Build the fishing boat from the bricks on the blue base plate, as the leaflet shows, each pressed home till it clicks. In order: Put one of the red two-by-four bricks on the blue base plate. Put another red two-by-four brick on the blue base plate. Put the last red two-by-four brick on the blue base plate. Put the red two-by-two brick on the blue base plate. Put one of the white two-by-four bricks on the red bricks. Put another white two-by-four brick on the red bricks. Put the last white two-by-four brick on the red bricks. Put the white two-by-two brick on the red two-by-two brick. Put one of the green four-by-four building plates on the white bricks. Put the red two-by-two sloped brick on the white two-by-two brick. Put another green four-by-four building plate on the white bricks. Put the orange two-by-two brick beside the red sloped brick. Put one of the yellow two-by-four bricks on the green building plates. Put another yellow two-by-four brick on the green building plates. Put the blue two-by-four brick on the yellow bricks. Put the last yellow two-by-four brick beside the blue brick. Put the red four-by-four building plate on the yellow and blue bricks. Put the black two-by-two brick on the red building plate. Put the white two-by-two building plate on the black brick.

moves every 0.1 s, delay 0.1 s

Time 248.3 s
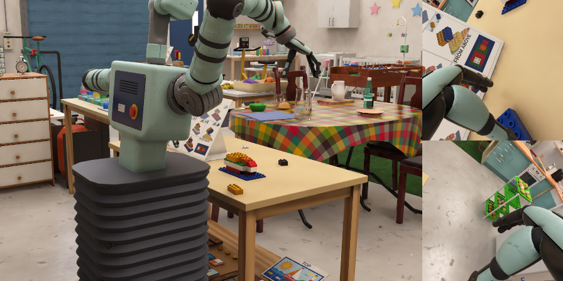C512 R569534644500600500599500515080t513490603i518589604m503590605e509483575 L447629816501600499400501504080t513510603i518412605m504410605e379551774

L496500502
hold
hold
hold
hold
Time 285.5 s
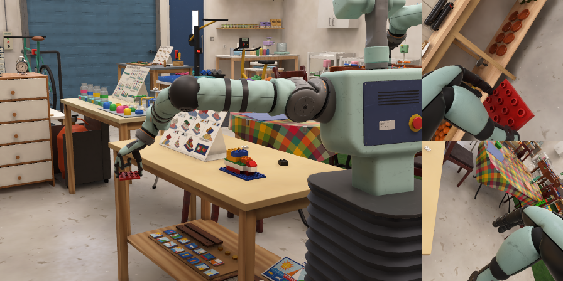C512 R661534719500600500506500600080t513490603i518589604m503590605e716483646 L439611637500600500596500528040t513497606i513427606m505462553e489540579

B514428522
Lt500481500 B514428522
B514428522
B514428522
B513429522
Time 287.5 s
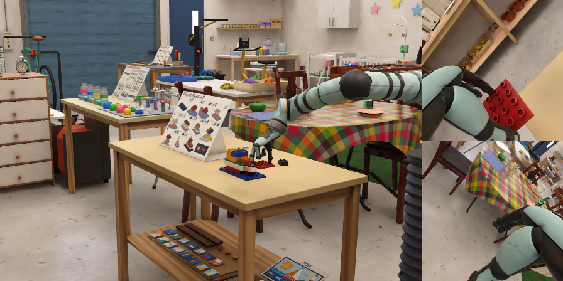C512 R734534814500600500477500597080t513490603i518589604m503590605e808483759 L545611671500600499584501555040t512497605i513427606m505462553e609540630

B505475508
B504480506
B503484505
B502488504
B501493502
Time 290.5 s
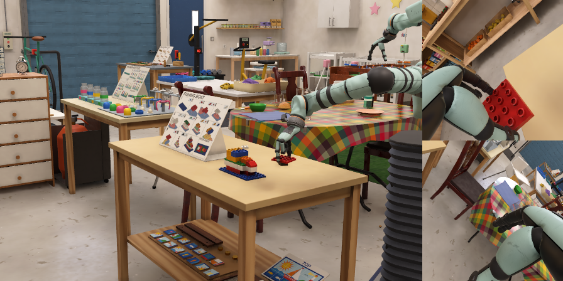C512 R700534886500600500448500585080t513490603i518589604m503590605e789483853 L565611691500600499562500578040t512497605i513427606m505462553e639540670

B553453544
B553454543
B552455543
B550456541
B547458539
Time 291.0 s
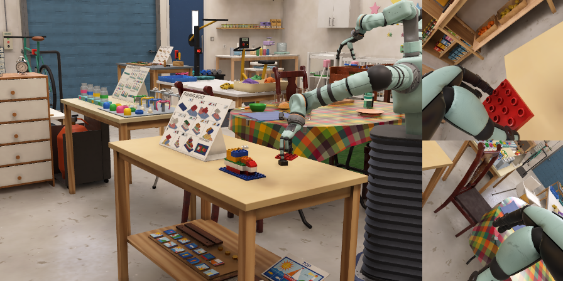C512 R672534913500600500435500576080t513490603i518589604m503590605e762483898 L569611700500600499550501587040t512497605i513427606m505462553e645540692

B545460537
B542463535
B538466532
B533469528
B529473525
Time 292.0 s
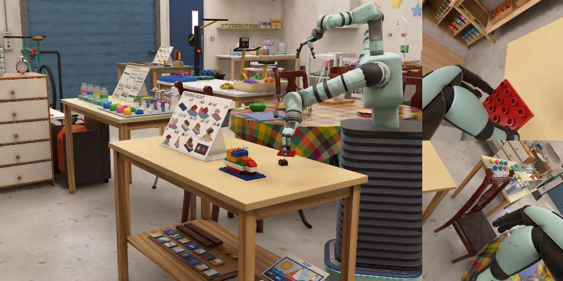C512 R626534944500600500420500560080t513490603i518589604m503590605e719483948 L571611713500600499530501595040t512497605i513427606m505462553e648540722

hold
hold
hold
hold
hold
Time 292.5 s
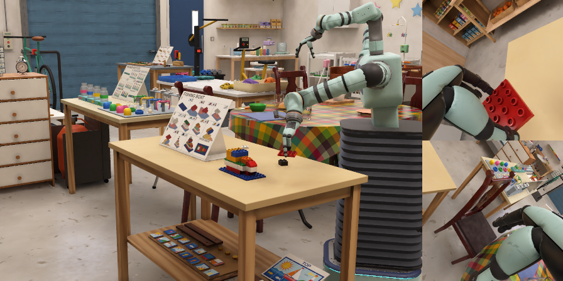C512 R626534943500600500420500560080t513490603i518589604m503590605e717483949 L571611712500600500529500596040t512497605i513427606m505462553e647540723

hold
hold
hold
L492497510500504500500
L481496521500508500500
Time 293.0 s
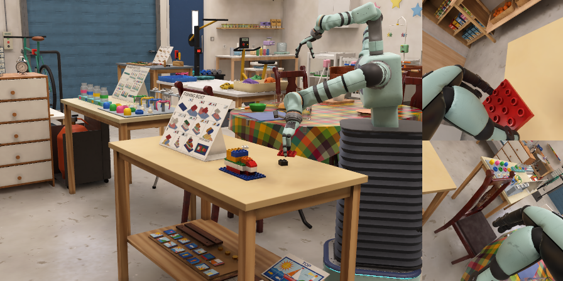C512 R626534943500600500420500560080t513490603i518589604m503590605e717483949 L571611713500600499530500595040t512497605i513427606m505462553e647540723

L472498531500512500500
L467500537500516500500
L465500539500518501500
L464499539500518501500t502481500
L463498538500518501500
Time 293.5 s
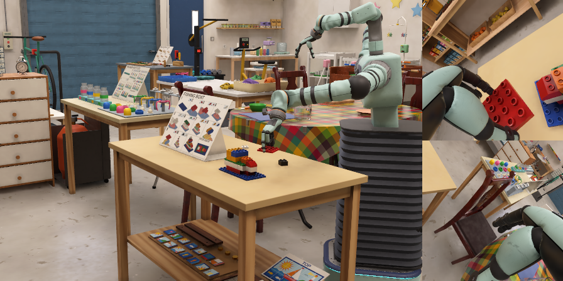C512 R625534943500600500420500560080t513490603i518589604m503590605e717483949 L553611731501600500555500584040t512497605i513427606m505462553e638552727

L462498536500519501500
L462498535500519501500
L463498534500517501500
L468501528500514501500
L476503522501511501500
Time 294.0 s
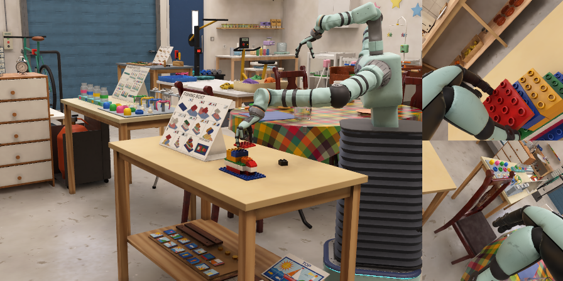C512 R625534943500600500420500560080t513490603i518589604m503590605e717483949 L532611750501600500579500561040t513497606i513427606m505462553e623561740

L488502512500506501500
hold
hold
hold
Lt500481499
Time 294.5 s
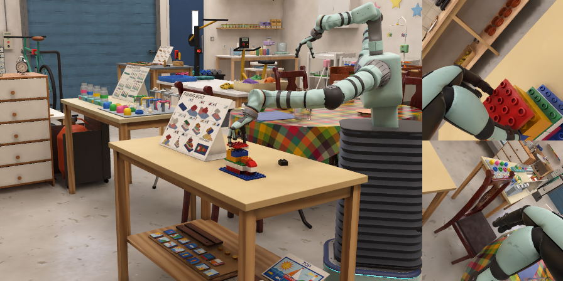C512 R626534943500600500420500560080t513490603i518589604m503590605e717483949 L527612755500600500584500555040t513497606i513427606m505462553e618564745

hold
L501501500
L500505500498501501500
L500506500498502501500
L501503500
L501501501
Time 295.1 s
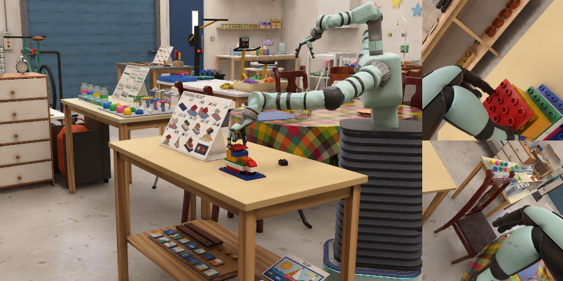C512 R626534943500600500420500560080t513490603i518589604m503590605e717483949 L527615754500600498584502554040t513497605i513427606m505462553e618565746

L501499501
hold
hold
hold
L502499500499499500500
hold
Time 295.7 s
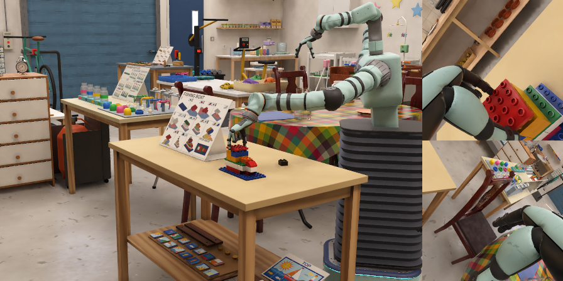C512 R626534943500600500420500560080t513490603i518589604m503590605e717483949 L527615754499600498584502554040t513497605i513427606m505462553e618565746

L501500501
L501500501
L501500500
L501500500
hold
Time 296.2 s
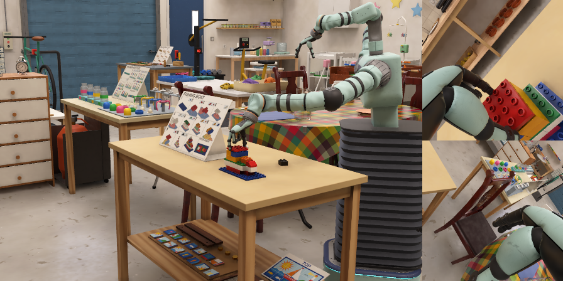C512 R626534943500600500420500560080t513490603i518589604m503590605e717483949 L527616754500600497584502554040t513497605i513427606m505462553e618565746

L501500500
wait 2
L501499500t500485500i501514500
L501498500t500495500i500505500
Lt500501500i500499500
L501496500t500501500i500499500
L502493500t500502500i500498500
L502491500t500502500i500498500
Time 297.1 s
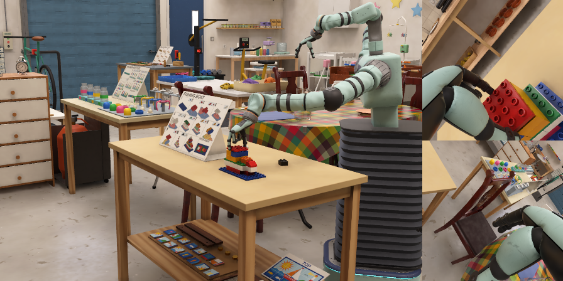C512 R625534943500600500420500560080t513490603i518589604m503590605e717483949 L527616754500600497584502554043t513499605i513424606m505462553e618565746

L501490500t500506500i500493500m500500501
L501491500t500507499i500491499m500501505
L501494500t500506499i500492499m500500505
Lt500504499m500500505
Li500497499m500500505
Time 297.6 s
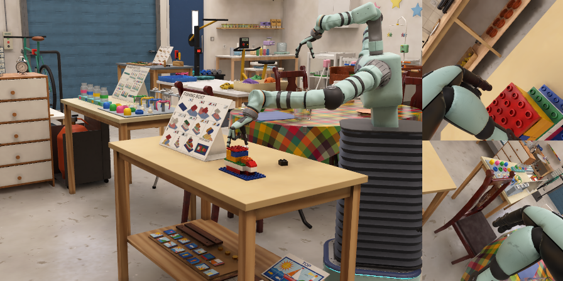C512 R626534943500600500420500560080t513490603i518589604m503590605e717483949 L527612754500600497584502554055t513507604i513415605m505463557e618564745

hold
L502498500499501500500t500496501i500504501m500500503
L502498501500507500500t500490501i500510501
L501498501501514500500t500487500i500514500m500500501
L501498500501516500500t500490500i500511500
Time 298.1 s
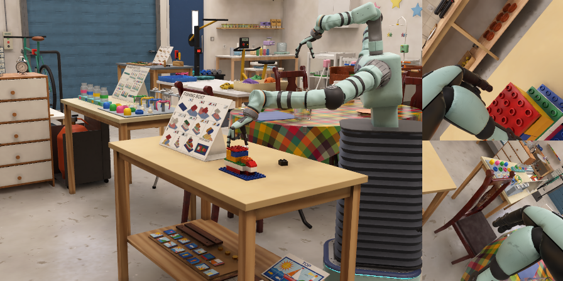C512 R626534944500600500420500560080t513490603i518589604m503590605e717483949 L527612754500600497586502550051t513504605i513418606m505463562e619564744

L501498500501517500500t500492499i500510499
L501499500500517500500t500489500i500511500
L501499500500516500500t500490500i500505500
L502498501501516500500t500497500i500505500
L502498500501517500500t500498500i500502500
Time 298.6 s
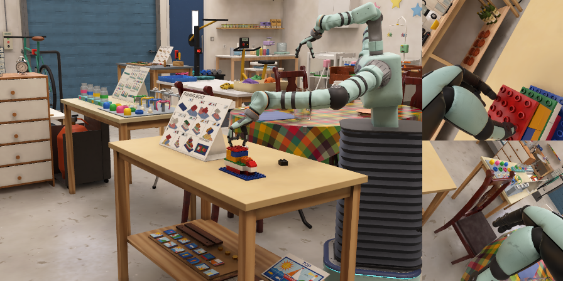C512 R626534943500600500420500560080t513490603i518589604m503590605e717483949 L527613754499600497598501521026t513488605i513435605m505463562e622563741

L501498500501517500500t500501500i500501500
L501499501501517499500t501491499i501509499m500500499
L501499501501517499500t500498500i500501500m500500501
L501498500500516500500t500492499i500508499m500500499
L502500500500510500500t499502500i499496500m500500501
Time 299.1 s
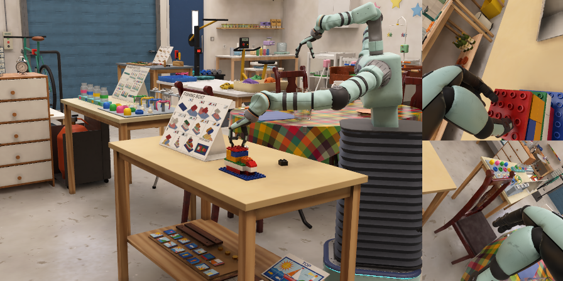C512 R626534943500600500420500560080t513490603i518589604m503590605e717483949 L527613755500600499599500488017t513482604i513441605m505463562e622563741

L502503500
L502507501500500502500
L502511501501500504500e503504498
L502513500501500504500e504505498
L502515499501500503500
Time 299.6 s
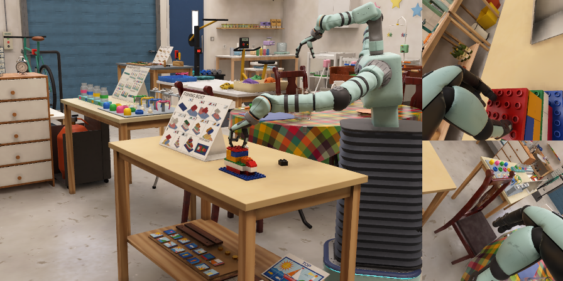C512 R626534944500600500420500560080t513490603i518589604m503590605e717483949 L527614755496600500598504480020t512483604i512437605m505463563e623564740

L500516499500500501500t502501501i501500501
L499516499499500498500t502502501
L498516499498500492500t502497500i501504500m500500499
L497516500498500487500t502492499i502509499m500500497
L499516500498500490500t502488498i502512498
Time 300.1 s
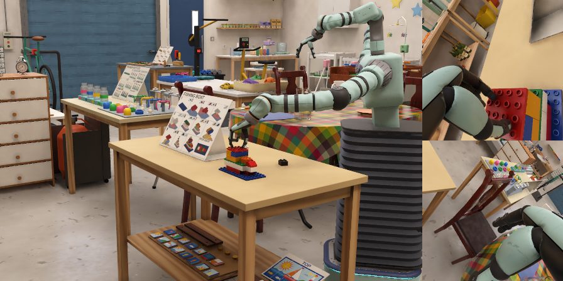C512 R627534944500600500420500560080t513490603i518589604m503590605e717483949 L527615755500600499598500480020t512483604i512437605m505463562e622565742

L501516499m500500497
L504517498500500502500t501496500i501505501m500500497
L505517498501500507500t501497500i501504501
L503517498501500505500t501499501i500500501m500500497
Lt501502501i501500500
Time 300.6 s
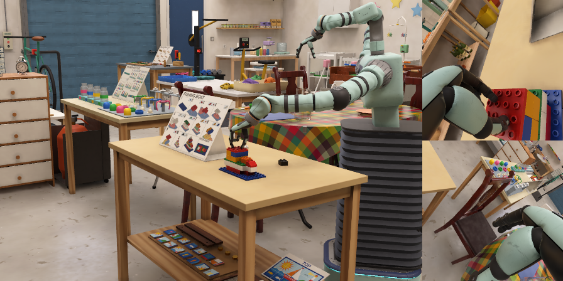C512 R627534944500600500420500560080t513490603i518589604m503590605e717483949 L527615755497600499598503480013t512477603i513441605m505463558e622565741

L498518499499500495500m500500499
L498518499499500493500t501504502i501500500m500500501
Lt501504502i500499501m500500502
Li500498501m500500503
L501513499500501499500
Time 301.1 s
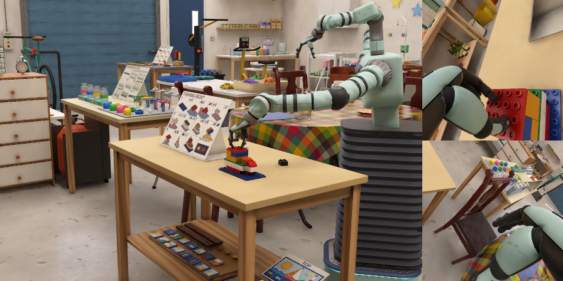C512 R627534944500600500420500560080t513490603i518589604m503590605e717483949 L527615755500600500598500480013t512478603i513441604m505463557e621565743

L501508499500501500500t501504501m500500502
L500499499i500498501m500500502
L500491499
L501490499
L503493500t500503500i500499500m500500502
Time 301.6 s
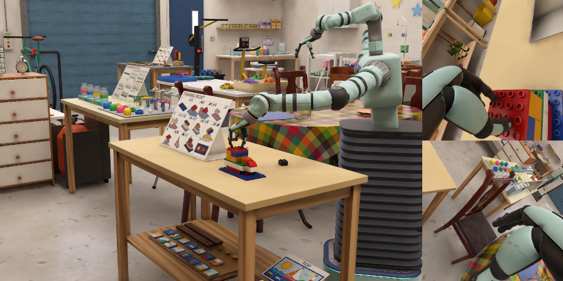C512 R625534943500600500420500560080t513490603i518589604m503590605e717484949 L526614754500600500598500480018t513481604i513438605m505463560e622564741

hold
hold
hold
hold
L500500501
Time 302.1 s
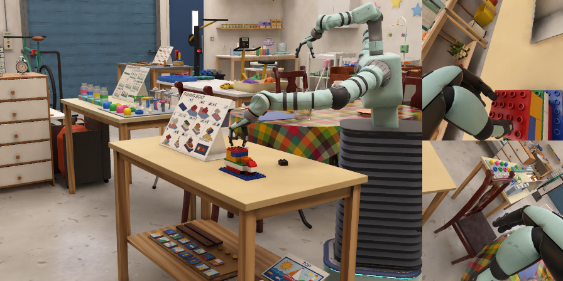C512 R626534943500600500420500560080t513490603i518589604m503590605e717484949 L527613754500600500598500480021t513484604i513437605m505464562e622563741

hold
hold
hold
L501496500
L500493500
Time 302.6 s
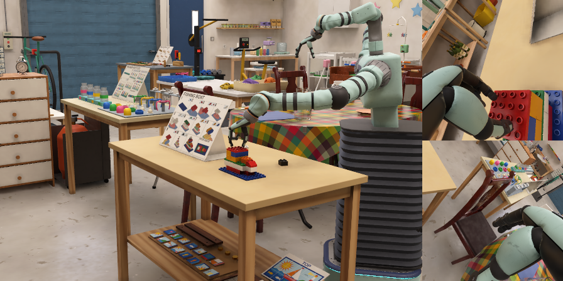C512 R626534943500600500420500560080t513490603i518589604m503590605e717484949 L527613755500600500598500480021t513484604i513437605m505464562e622563741

L500490501499500500500
L501488501
L502491500
hold
hold
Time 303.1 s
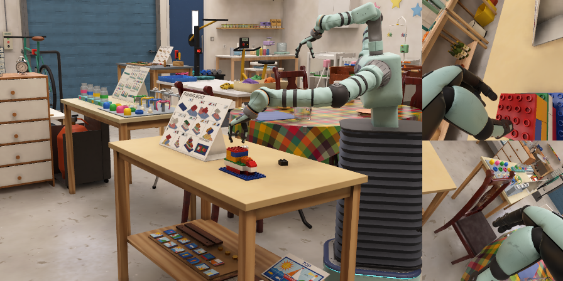C512 R626534943500600500420500560080t513490603i518589604m503590605e717483949 L527609754500600499598500480021t513484604i513437605m505464562e622561740

L501499501
hold
hold
hold
L502497501
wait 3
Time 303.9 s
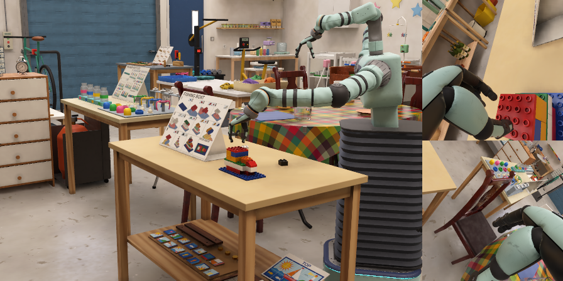C512 R626534943500600500420500560080t513490603i518589604m503590605e717484949 L527609755500600499598500480021t513484604i513437605m505464562e622561740

Lt500501500i500499500m500500501
Lt500506501i501492501m500500507
Lt500516501i502483501m499489528
Lt500522499i504478499m498465540
Lt500521498i504482498m499453534
Lm499461515
Lm500476502
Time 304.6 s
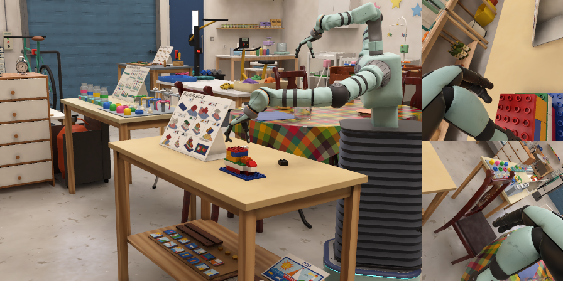C512 R626534943500600500420500560080t513490603i518589604m503590605e717484949 L527609755500600499598500480074t512507604i517413605m504427605e622561740

Lm500488499
hold
hold
L511498505500498500500t500495501i500505501m500507500
L522499511500495500500t500489501i500511501m500512500
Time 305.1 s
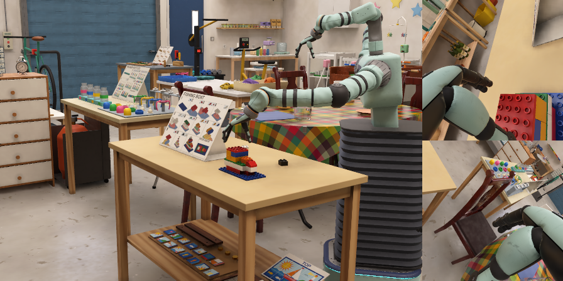C512 R626534943500600500420500560080t513490603i518589604m503590605e717484949 L527609755500600499598500480080t512511603i517411604m503410605e622561740

L532500516500493500500t500486501i500512501m500512500
L539501521501492500500t500492501i500506500m500503500
L541504523501491500500t500489501i500506501m500503500
L540507524501491499500t500498500i500501500m500502500
L539512524501491499500t500498499i500503499m500505500
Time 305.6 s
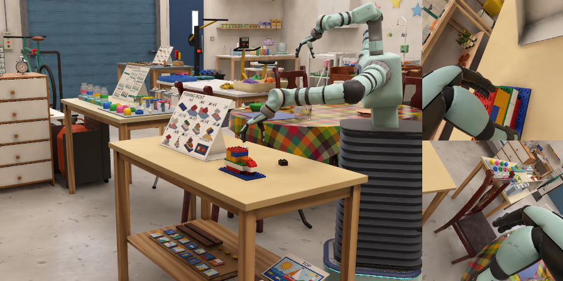C512 R626534943500600500420500560080t513490603i518589604m503590605e717483949 L546611765499600499600501495058t512495605i517425606m504422605e633556730

L539517522500490499500t500500499i500501499m500505500
L539520521500490500500t500499500i501500500m500501500
L538521519501491500500t501483499i500510500m500506500
L537522518501491499500t501500500i500501500m500501500
L535521517500491499500t500503500
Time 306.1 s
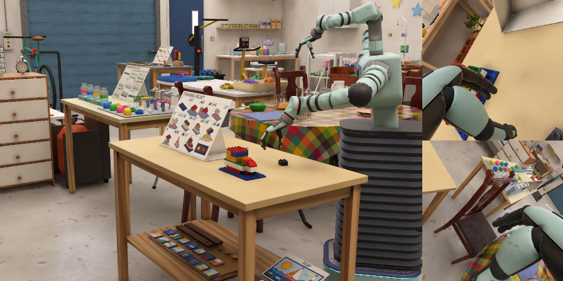C512 R626534943500600500420500560080t513490603i518589604m503590605e717483949 L567622777500600500599500513045t513487605i518431606m504428605e640559727

L529518514500493500500
L522515510500495500500
L512508505500497500500
hold
hold
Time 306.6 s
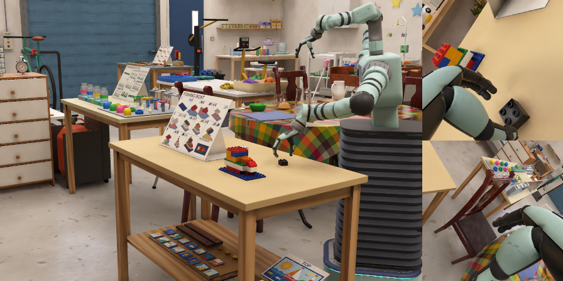C512 R626534944500600500420500560080t513490603i518589604m503590605e717483949 L578630782499600500597501523053t513494605i518428605m504428605e643567728

hold
hold
hold
L501499500
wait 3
L500503500500497499500t500496500i500505500m500505500
L500507501500495499500
